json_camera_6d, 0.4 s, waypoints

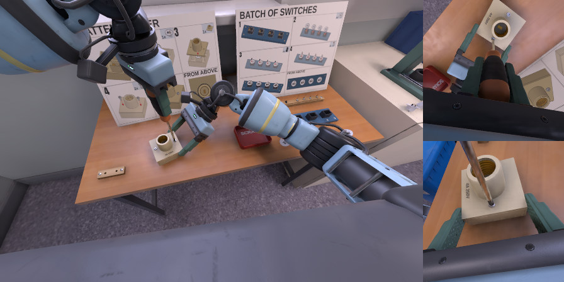R -113 1 474, -71 65 27, -49 -73 47, 86. L -120 -82 344, 1 54 84, -75 -55 37, 29. Camera 425, 0 -54 -84
{"right": {"position": [-0.113, 0.001, 0.474], "rotation": [-0.502, -0.206, -0.840, -0.490, -0.733, 0.472], "gripper": 0.086}, "left": {"position": [-0.120, -0.082, 0.344], "rotation": [-0.662, 0.632, -0.404, -0.750, -0.552, 0.365], "gripper": 0.029}}

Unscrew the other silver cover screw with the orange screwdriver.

{"right": {"position": [-0.113, 0.001, 0.474], "rotation": [-0.500, -0.207, -0.841, -0.489, -0.734, 0.472], "gripper": 0.077}, "left": {"position": [-0.121, -0.080, 0.347], "rotation": [0.014, 0.841, -0.541, -1.000, 0.015, -0.002], "gripper": 0.000}}
